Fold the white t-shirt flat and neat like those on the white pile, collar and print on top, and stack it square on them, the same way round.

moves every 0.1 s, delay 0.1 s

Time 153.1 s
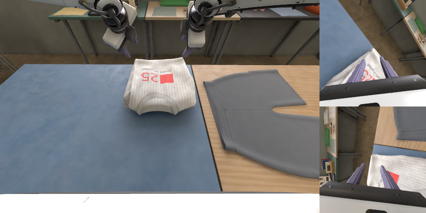C553 R530570384499578563501563422058e586503292 L471570383499578563552447567055e418498292 E500553

R500497487 L498497489501512510500
R500499487 L500498488501512510500
R500499487501500500500 L500498489500513511500
R500500486 L500499489500513511500
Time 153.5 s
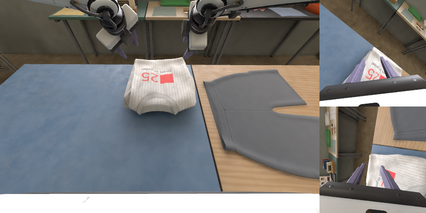C553 R530569378499577564501564423058e589500290 L471569378499577564572455554059e415496289 E500553

R500501486 L500501489501513511500
R500501486501500500500 L500501488501513511500
R500501485 L500501488500513511500e492501497
R500501485501500500500 L500501488500513511500e492502498
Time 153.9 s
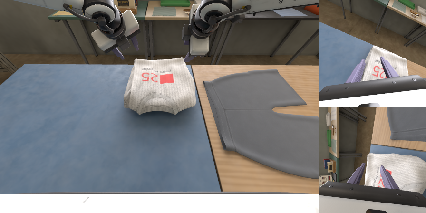C553 R530569372499576565500565424058e591499288 L471569373499576565587469537059e413494287 E500553

R500502485501500500500 L500502488501513512500
R500503485501500500500e503494495 L501501488501514512500
R500503485502500500500 L500501487501513512500
R500502485 L499502488501513512500
